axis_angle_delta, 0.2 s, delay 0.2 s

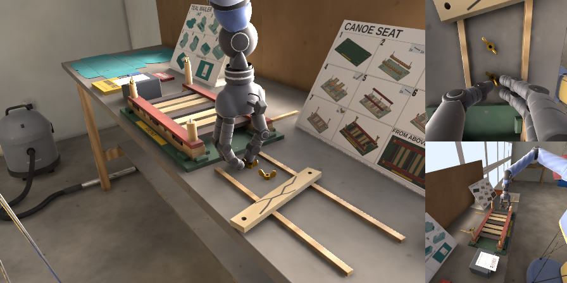R 660 -332 843, -1 0 -100, -100 9 1, 10, tips 0 -16 177, 15 16 178, -15 18 178. Base. Camera 256 -957 1244, 42 80 -43, 86 -50 -8

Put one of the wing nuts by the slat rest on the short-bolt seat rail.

position: -0.1 0.0 -0.2; rotation: -0.19 0.88 0.43 0.2; gripper: 0.0; thumb: 0.0 0.6 0.0; index: 0.0 -0.8 0.0; middle: 0.0 -0.6 0.0
base: 0.0 0.0 0.0
